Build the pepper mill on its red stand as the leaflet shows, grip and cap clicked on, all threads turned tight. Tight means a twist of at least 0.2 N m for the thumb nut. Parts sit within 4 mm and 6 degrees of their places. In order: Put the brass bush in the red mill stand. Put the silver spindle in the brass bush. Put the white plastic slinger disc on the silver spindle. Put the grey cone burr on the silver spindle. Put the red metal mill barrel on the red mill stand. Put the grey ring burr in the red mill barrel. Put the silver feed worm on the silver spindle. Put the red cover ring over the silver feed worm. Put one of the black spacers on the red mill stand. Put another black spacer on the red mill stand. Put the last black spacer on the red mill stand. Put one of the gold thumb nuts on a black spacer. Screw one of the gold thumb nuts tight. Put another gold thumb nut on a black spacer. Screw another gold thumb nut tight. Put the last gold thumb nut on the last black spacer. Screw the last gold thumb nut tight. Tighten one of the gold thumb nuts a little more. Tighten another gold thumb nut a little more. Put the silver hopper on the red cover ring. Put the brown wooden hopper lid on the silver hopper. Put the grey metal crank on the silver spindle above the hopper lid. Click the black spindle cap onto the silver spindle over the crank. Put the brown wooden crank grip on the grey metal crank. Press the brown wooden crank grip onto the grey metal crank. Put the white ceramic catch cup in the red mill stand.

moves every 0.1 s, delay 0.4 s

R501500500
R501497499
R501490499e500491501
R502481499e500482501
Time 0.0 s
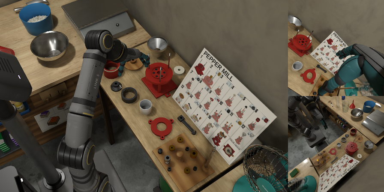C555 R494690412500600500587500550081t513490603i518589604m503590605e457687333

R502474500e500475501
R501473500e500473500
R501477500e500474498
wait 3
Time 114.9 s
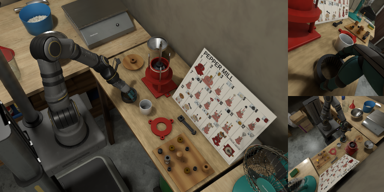C555 R485788457522596519568500426070t512499604i518581605m503583605e417685430

R501449515499499498500
R502442521499499498500
R504438524499500498500
R507436526
R510436525499500499500
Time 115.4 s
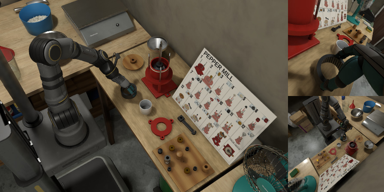C555 R485778458522596519568499427070t512499604i517581605m503582605e419681423

R514436524499499499500
R518436523
R521436521
R525437518
R529438516
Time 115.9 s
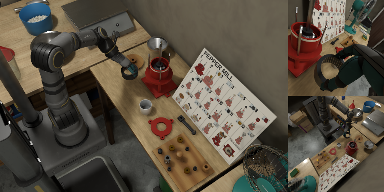C555 R486755467524595518568497427070t512499604i517581605m503582605e424678413

R534440512
R539442509
R545446504501500500500
R550451500
R552470495502501502500
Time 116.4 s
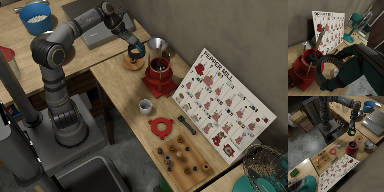C555 R496727477524595517569496427070t512499604i517581605m503582605e424679418

R549492491502501503500
R536521491502501502500
R521544494
R508559497
R502565498501500500500e488500504
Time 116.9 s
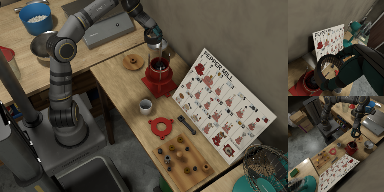C555 R515709478523596518568498427070t512499604i517581605m503582605e430685431

R499563499
R499557498
R499547498
R500537498
R500524499t503528499
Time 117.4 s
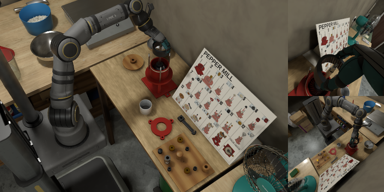C555 R522729476521596519568500426070t512499604i517581605m503582605e433687434

hold
hold
hold
hold
R500498499503500503500
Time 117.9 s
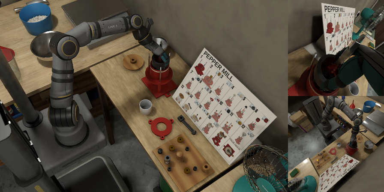C555 R522746476521596520567500426070t512499604i517581605m503582605e431689437

R500498498506500507500
R501500498507500508500
R502503497507500508500
R502503497505500505500
R502501497
R503500496
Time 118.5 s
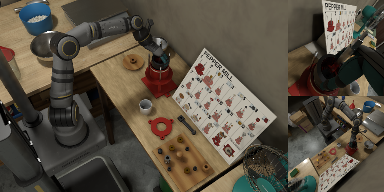C555 R522747476520596521567502426070t513499604i517581605m503582605e432689437

R503500496
R502501497498500498500
R500502499496500496500
R499503500493500494500
R498504501492500493500t501528498m500492500
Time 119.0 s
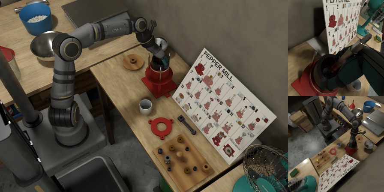C555 R522748476512595528567513427070t513499604i517581605m503582605e434688435

R499502501
hold
hold
hold
R501504499
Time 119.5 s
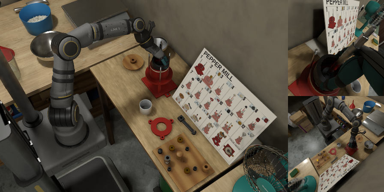C555 R522749476517596523568505426070t513498604i517581605m503582605e432689437

R501508499
Rt500528499i501482501
R501504498
hold
hold
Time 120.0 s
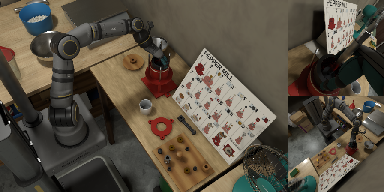C555 R522750476519596520568502426070t513499604i517581605m503582605e431690438

hold
R501500499t500514501i500491501m500496500
Rt500501500i499500500m499500500
Rt500499500i500501500m500501500
R501499499500500500500t500499500i500502500m500502500
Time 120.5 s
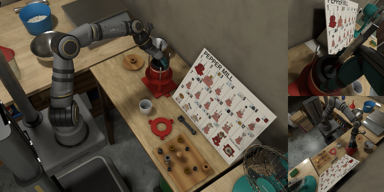C555 R522752476519596520568502426070t512498604i518581606m503582605e431690439

Rt500499500i500502500m500503500
Rt500498500i500503500m500503500
Rt501493499i500506499m500506500
Rt501495499m500504500
hold
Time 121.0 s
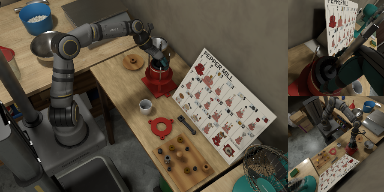C555 R522752476520596520568501426075t511495604i518583605m503583605e432690439

Rt501500500
hold
hold
hold
hold
hold
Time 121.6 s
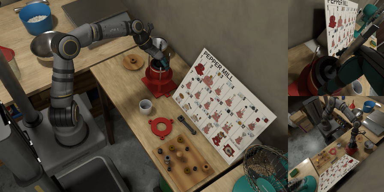C555 R522752476520596520568501426081t512490603i518589604m503589605e431690439

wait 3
R501495499
R501486499
R501473499
R500461499500501499500
R498464489500504498500
R494479471499510496500
R492494464499512496500
R494501472499509497500
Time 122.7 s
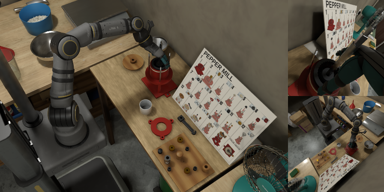C555 R522747476520596520568501426081t513490603i518589604m503589605e432689438

hold
hold
hold
hold
R498509478500505499500t500507501i500497501m501497500
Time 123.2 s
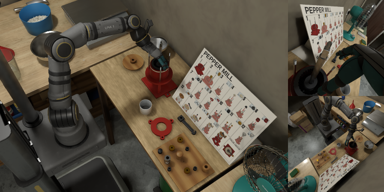C555 R520740467526595517559498420081t513490603i518589604m503589605e428685432

R495518457499509498500t500513501i500492501m501492500
R494525439499512498500t500515501i500489501m500488500
R494527433499513498500t500513500i500488500m500488500
R495528431500512499500t500512500i500489500m500488500
R496528431500512499500t500507500i500489500m500488500
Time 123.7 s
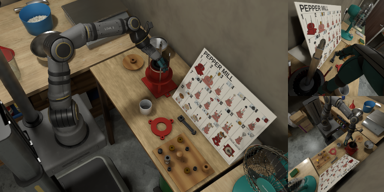C555 R520741465527595516557497418081t513491604i518588605m503588605e428685431

R498528431499511500500t500506500i500498500m500498500
R499527431499511500500t500513498i500495499m500498499
R500526431500511500500t500501500i500497500m500497500
R501525430500511500500t500505500i500494500m500495500
R503524430500511500500t500495501i500499500m500497500
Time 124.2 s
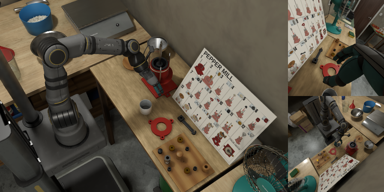C555 R518753435532594510541496409045t513512604i518569606m504569605e426680421

R504523429500511500500m500499500
R505522429500510501500
R506522430501510501500
R507521432501509501500
R507520435501509501500t500499500
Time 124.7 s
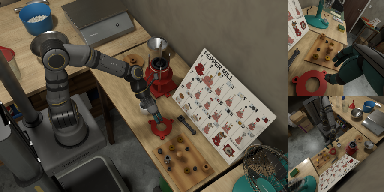C555 R519763407533594505527496404036t513516604i518565605m504565605e429679417

R507519444502508502500
R507516454503507502500
R505511470
R503506485
hold
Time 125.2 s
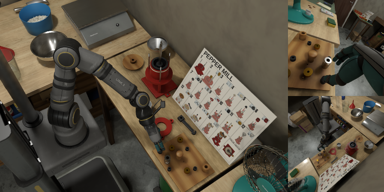C555 R521772379532595502514497401040t513514605i518566605m504566605e439681421

hold
hold
hold
R507510501
R513520502
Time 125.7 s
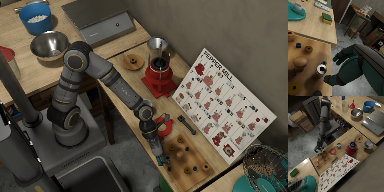C555 R523776370531595503509500400040t513513605i518566605m504566605e447683419

R516526502
R515525502
R510517501
hold
hold
hold
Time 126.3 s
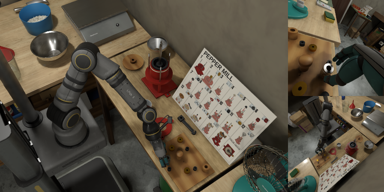C555 R526782370531595502509500400040t513513605i518566605m504566605e453687422

hold
hold
R500500500
R500500501
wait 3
Rt500503500i500497500m500497500
Rt500505500i500495500m500495500
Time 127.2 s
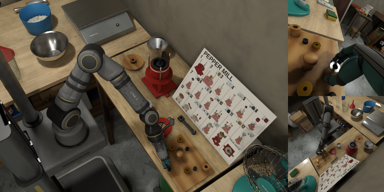C555 R528785371531595503509500400040t513513605i518566605m504566605e457690424

Rt500505500m500495500
Rt500505500i500495500m500495500
Rt500505500i500495500m500495500
Rt500505500m500495500
Rt500505500i500495500m500495500
Rt500505500i500495500m500495500
Rt500500499i500495500m500501500
